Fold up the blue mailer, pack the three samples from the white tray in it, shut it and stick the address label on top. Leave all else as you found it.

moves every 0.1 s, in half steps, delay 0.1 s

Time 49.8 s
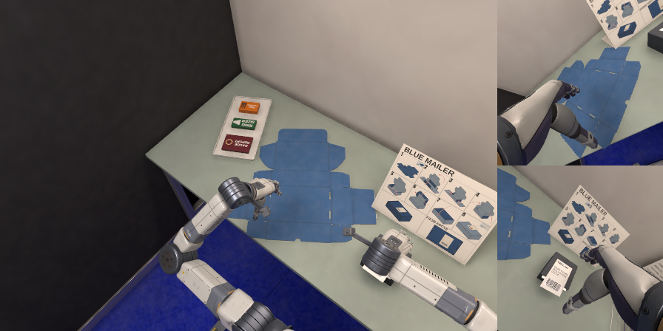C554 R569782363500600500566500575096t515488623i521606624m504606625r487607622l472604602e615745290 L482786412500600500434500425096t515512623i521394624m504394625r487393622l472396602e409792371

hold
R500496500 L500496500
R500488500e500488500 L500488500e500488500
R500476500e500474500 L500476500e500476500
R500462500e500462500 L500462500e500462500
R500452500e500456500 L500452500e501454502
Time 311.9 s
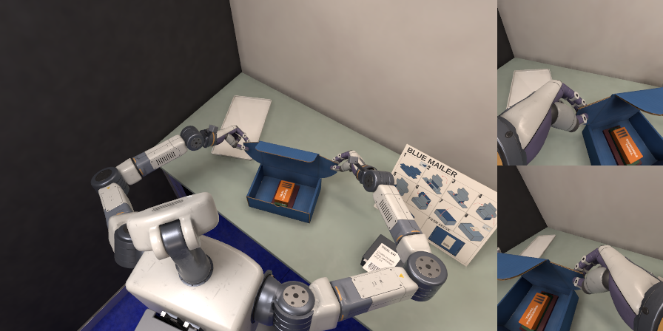C554 R543793451430567526535500594001t515539624i524554626m506555625r490540566l479539560e580751334 L464793481569567473464500407002t515464624i524448625m506447625r490460566l478461560e353761424

Rt501516495i498495497m499492497r500500497l500500497 Lt500495499i499505499m500502499r500500499l500500499
Rt502521492i498493496m499491496l501500497 Lt501489496i498508498m499504497r500500497l501500497
Ri498493497r500500497 Lt502484493i497511496m499508494
Rt502518493r500500497l501501498 Li497509496m499507495r500500497l501499497
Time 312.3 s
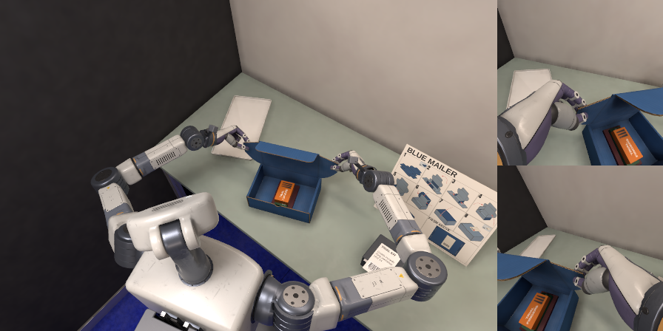C554 R543793451430567526535500594000t515541624i524554625m506554625r490540563l479539557e580751334 L464793481569567473464500407000t515462624i524449625m506448625r490460564l479461558e353761424

Rl501500498 Lt501483494i498510497m500508497r500500497l501500497
Rr500500497l500500498 L500500500m500507497r500500497l500500498
Rl500500498 Li498510496r500500497l500500498
Rr500501497l500500498 Lr500500497l500500498
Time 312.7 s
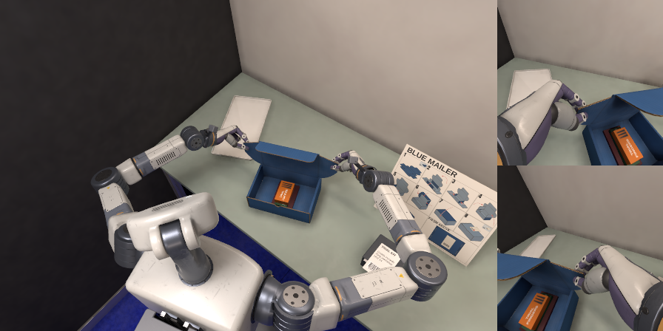C554 R543793451430567526535500594000t515541624i523554625m506554625r490540560l479540554e580751334 L464793481569567473464500407000t515462624i525450626m507449625r490460561l479461555e353761424

hold
Rm499491495r500501498l500501498 Lr500499498l500499498
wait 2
R499502496499514498500r499501499l500501499 L499500496500488500500t502483493r499499499l500499499
R498502489499526498500 L498500489500474500500
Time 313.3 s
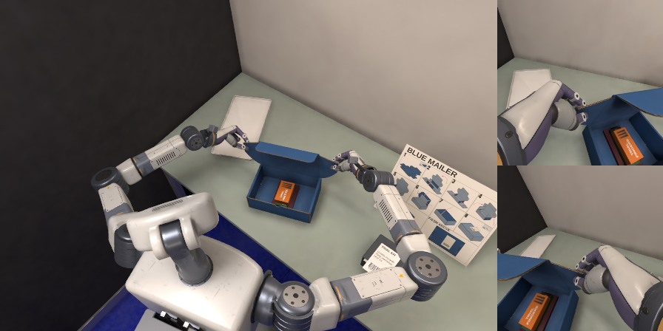C554 R543793451430567527536500593000t515541624i523554625m505554625r490541557l478541552e580750334 L464793481569567474465500406000t516462624i525450625m507449625r490459557l479459552e353761424

R495502484500532500500 L496498483500468500500
R493502485499532503500m500490495r500502499e505506478 L496498483500468500500r500499499
R492502488498534501500e497540478 L497498485499466498500
R490502488498536501500 L499500484499464498500
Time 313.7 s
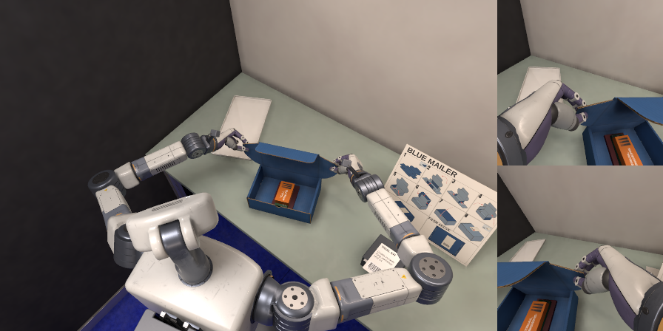C554 R542793449438567540554500584000t514541624i523553625m505554625r490543556l478542551e581750329 L464793478573567489485500401000t515462624i525450625m507448625r490458556l478459551e351764421

R486502483500540500500 L500500478500460500500
R482502480500542500500 L501500473500460500500
R478502481500542500500i499494498m500488494 L505500471500460500500m498510495r500499500
R472500482501542502500 L510500467500460500500
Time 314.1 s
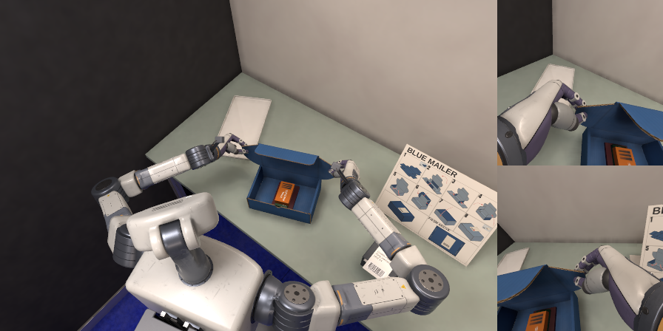C554 R541793446449567554573500569000t514541624i523553625m506556626r490543556l478542551e580757327 L463793476574567507509500400000t514461623i524451625m508447625r490458556l478459551e352770419

R466500484501540502500 L516502466500458500500t505485494i497508497m498511494
R457500485501540502500t504516494m499486493 L523502461500460500500e564548506
R452502488500540500500e468538557 L530502459499460498500e578548509
R445502493500540500500i498490496m498490495e459540572 L537502457500460500500e594548508
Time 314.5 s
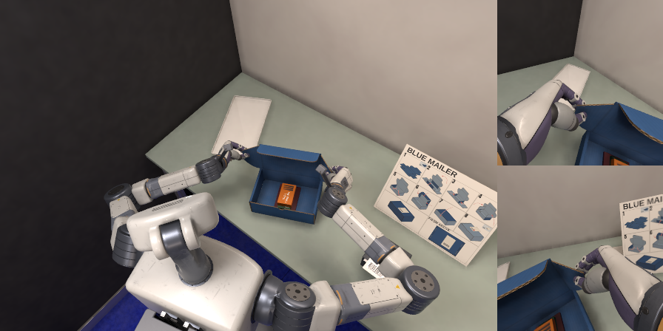C554 R536793443466567566589500545000t515542624i524555626m507554625r490543556l478542551e576765331 L464793470569567527537500407000t514461623i524450625m507446626r490457556l478459551e360779418

R441502498500538500500e449540579 L542502458500460500500e604548506
R438508497503530501500e448542567 L542506458503468498500e593540499
R446514490506518498500e458538542 L534514461507480496500t504485495i496512495m498508497
R459528477514508496500t499518493i498490496e476536506 L515526457514490496500t502483494m499504498
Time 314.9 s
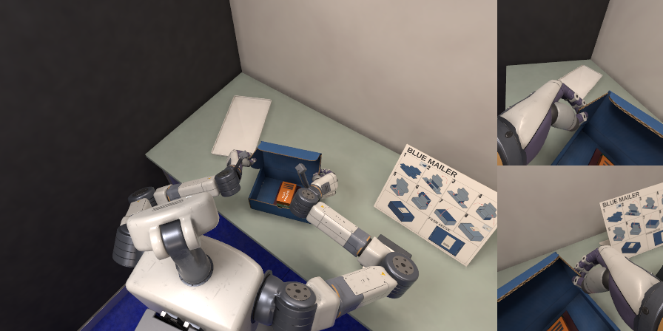C554 R528793442486566574598499520000t518540624i524557626m506553625r490543556l478542551e568773344 L470793464560566546560500420000t517463624i525447626m507450624r490457556l478459551e378787419

R465538465520500494500e489534479 L499536455520498494500
R472550461522496493500t497517493i498488496 L494546454523504492500t499482493m500502499
R474556464521494491500e487546454 L494554458523504492500
R477562468521494491500e479556449 L495562463522504493500
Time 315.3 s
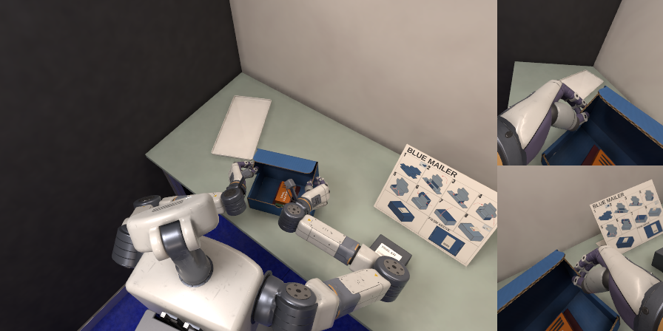C554 R523798435494553584599491513001t518541624i525559626m506554625r490543556l478542551e564782339 L469798455561553559565509425000t518463624i525446627m506450624r490457556l478459551e376794412

R479562475519496492500e475556450 L496562469520504494500
R484546486512496497500e481536467 L502546482
hold
L508514502497504502500t498484494i495517493
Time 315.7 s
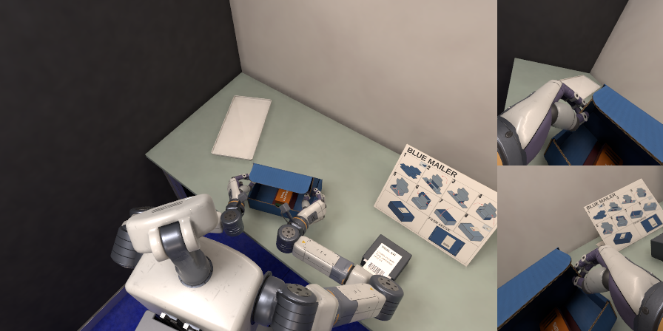C554 R521806430497542591598484511002t517540624i525560627m506554625r490543556l478542551e561789333 L467806450563542565566515426000t518463624i525445627m506450624r490457556l478459551e373797408

hold
hold
R493510504496494501500 L509512499
R494516502497494499500t497516494m499490495 L508516495499506503500
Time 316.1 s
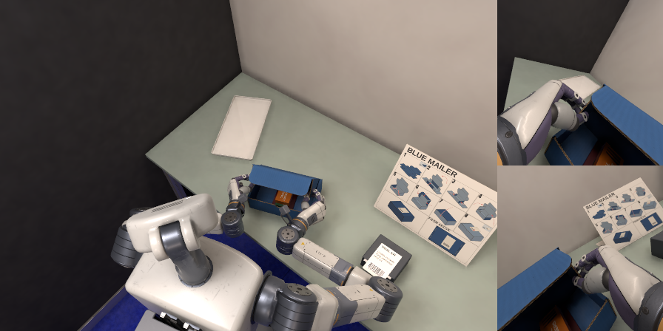C554 R521806430497542591598484511002t517540624i525560627m506554625r490543556l478542551e560789332 L468806450563542566566515427000t518463624i525445627m506450624r490457556l478459551e373797408

R493520497499494498500 L508522490501504502500
R494524494502494499500 L508524487503504501500t497484494m500503499
R496524493502494499500e496510479 L510524486503504501500
Re496510483 L510518489
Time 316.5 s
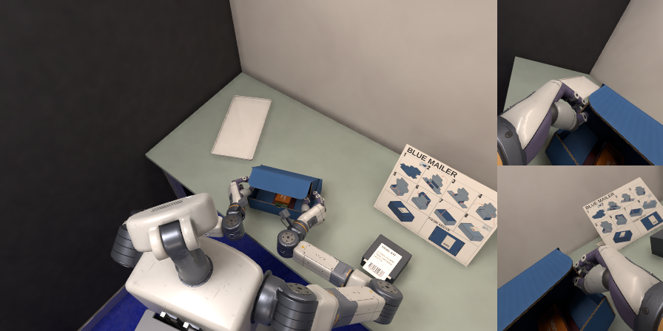C554 R521808429496539592598482511002t516540624i525560627m505554625r490543556l478542551e560790331 L468808449563539567567517427001t517462624i525444627m506449625r490457556l478459551e373798406

Ri496485495 L509512492
R494508502
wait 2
Rt499508497i498492497m500495497
Rt501500500i501500500m500499500
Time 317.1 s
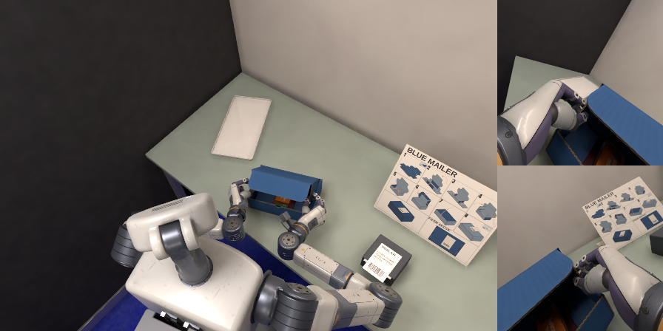C554 R521809428496538592598482512002t515540624i525559627m505554626r490543556l478542551e560792328 L468809448563538568567518428002t517463624i525443627m506449625r490457556l478459551e373799405

Rt500498500i500502500m500502500
Rt500496500i500503500m500504500
Rt499490500i499507499m500511500r500499502l500499501 Lt498485495i495520492m500503498
Rt499478500i500519498m500521500r500496504l501497503 Li495519492
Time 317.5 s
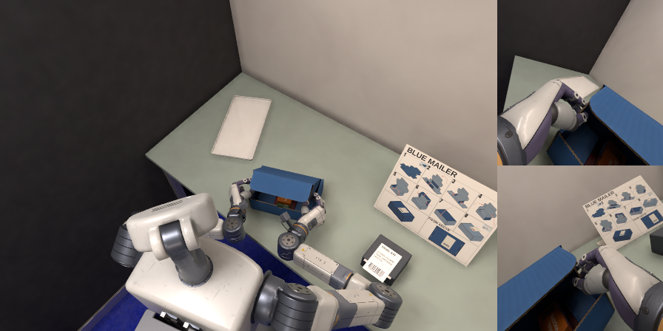C554 R520810428495539592598482513008t516538624i525564627m505556625r490543556l478542551e560792328 L468809448564538567566517427001t516462624i525444627m506449625r490457556l478459551e373799405

Rt499470500i500528497m500530500r500499505l501498505
Rt500471500i499534495m500526500r500499503 Lt497483494m500501500
Ri498518498m501518499r500501504l500500502
Ri499502500r500500504l500500502
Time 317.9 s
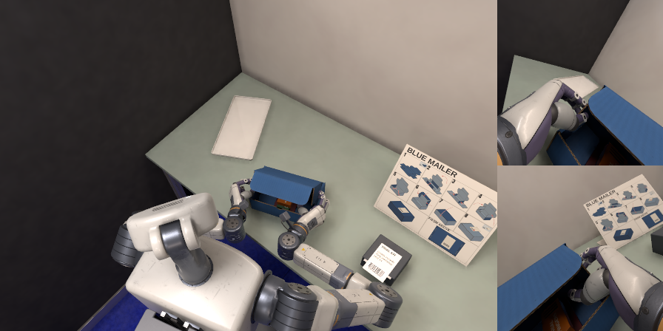C554 R520810428494540592598483514075t515504625i524599623m506589626r490541561l479539556e560791328 L469809448564538567566517427000t516463624i525446626m506450624r490457556l478459551e374799406

Ri500493502
Rm500501500r500500502l500500502
Rr500500502
Rr500499501l501500502 Lm500499501
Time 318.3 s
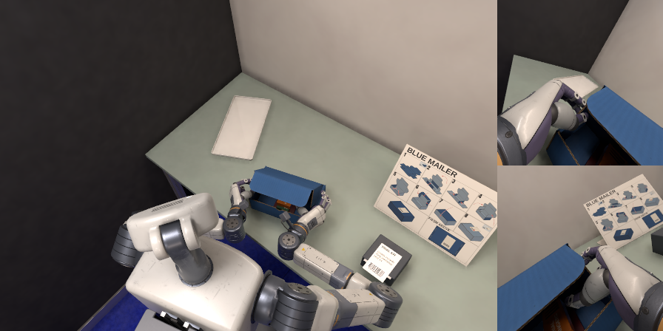C554 R520810428494540592598483514081t515499625i524595625m506594625r490541565l478539558e560791329 L469809448564538566566517426000t516463624i525446626m506450625r490457556l478459551e374799406

R499498491r500499501
R496496472
R509492458
R535492455 Lm500501499
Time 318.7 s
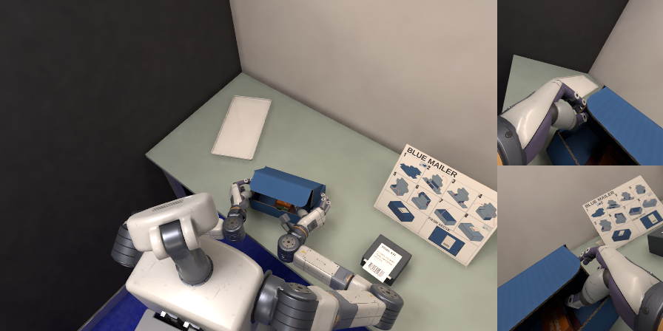C554 R519810425494540592598483514081t515499625i524595625m506594625r490540566l479539559e560791327 L469809448564538566566517426000t516463624i525446626m506449625r490457556l478459551e374799406

R565488467497498499500e551450450
R586484485491492501500e563426450
R584476505482486502500e562414460
R562472519473480503500
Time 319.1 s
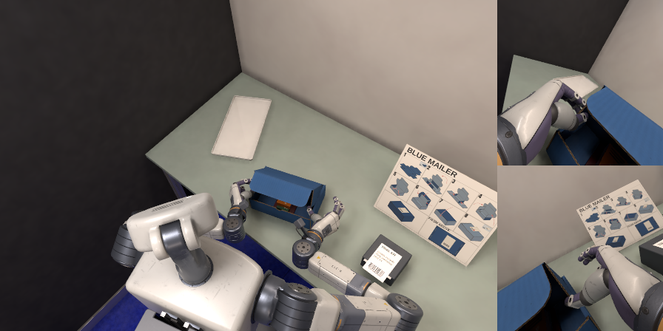C554 R534807420490545589597484519082t514498624i524594625m506594625r490540566l479539559e572779315 L469809448564538566566517426000t516463624i525446626m506450625r490457556l478459551e374799406

R540466529469476504500t501502500
R528466532467474505500
R524466530469476504500
R524466530468476502500
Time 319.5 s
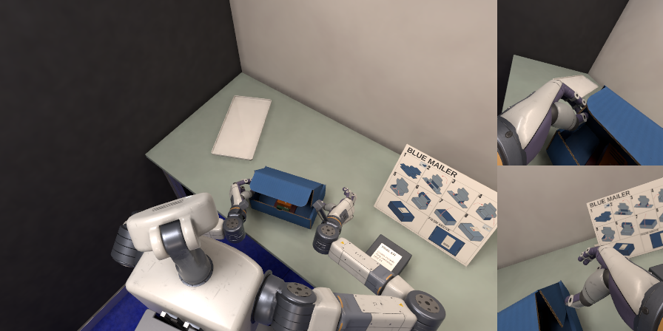C554 R540802424476560576593492536080t515500625i524594625m506594625r490540566l479539559e578768314 L469809448564538566566517426000t516463624i525446626m506450625r490457556l478459551e374799406

R521468529468474502500
R520466530468474502500
R513466527468472499500
R508464523471472495500
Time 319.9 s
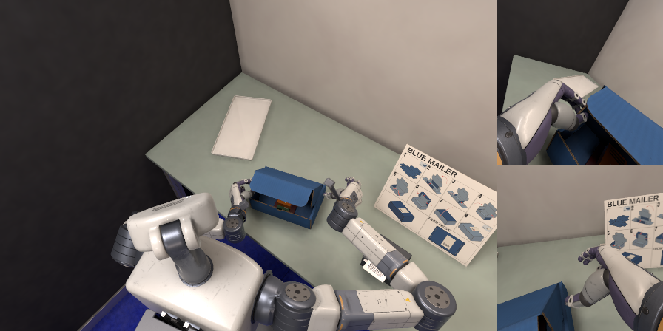C554 R544795430463576554584503554080t515500625i524594625m506594625r490540566l479539559e582755318 L469809448564538566566517426000t516463624i525446626m506450625r490457556l478459551e374799406

R500462519474470493500
R495460515476468492500e505458533
R492460513478468488500
R490460511480468487500
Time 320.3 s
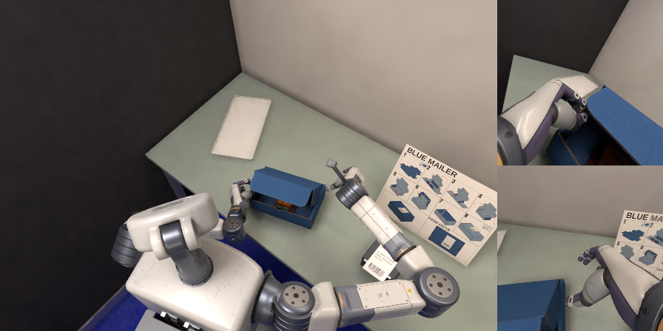C554 R543787432459585532571509569080t515500625i524594625m506594625r490540566l479539559e583747325 L469809447564538566566517426000t516463624i525446626m506450625r490457556l478459551e374799406

R484462508480468484500
R479462509480466484500
R474464507480468484500
R469468511480468484500
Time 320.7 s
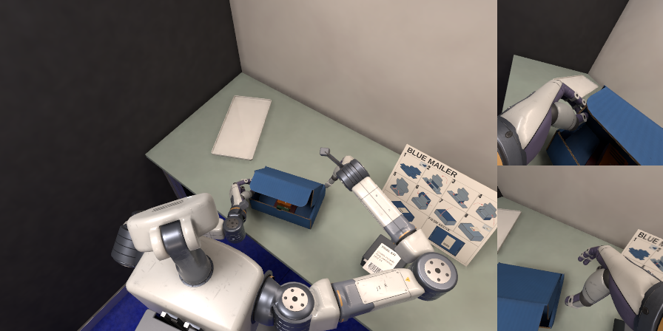C554 R540781433462592513557512581080t515500625i524594625m506594625r490540566l479539559e582743331 L469809447564538566566517426000t516463624i525446626m506450625r490457556l478459551e374799406

R454478511481470481500
R437488513480472480500
R416504514481476479500e465482585
R397518514483480478500e454482594
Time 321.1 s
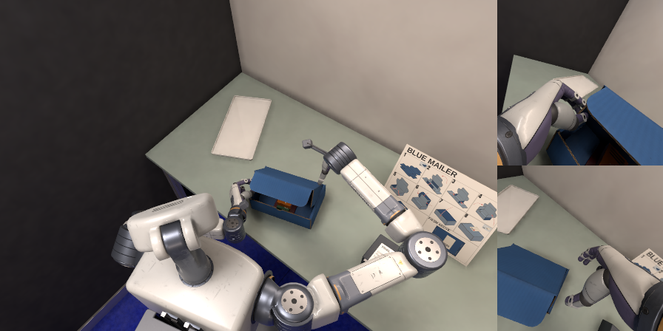C554 R531777434473596494542517589080t515500625i524594625m506594625r490540566l479539559e579739343 L469809447564538566566517427000t516463624i525446626m506450625r490457556l478459551e374799406

R387530514486484475500e443490599
R384532513488486477500e435496597
R408528509491488482500e440494580
R451516506e468494540
